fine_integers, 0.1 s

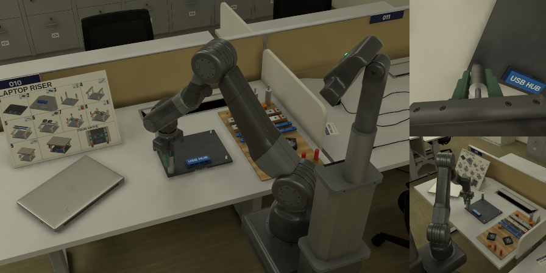R 489 278 62, 0 0 -100, 48 -88 0, 25. Base. Camera -843 581 1213, 75 -25 -61, -33 -94 -2
48889,27803,6201,30441,7750,-12,2518,0,0,0

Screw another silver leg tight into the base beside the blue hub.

48919,27827,6203,31055,4660,-32,1715,-11,-1,5
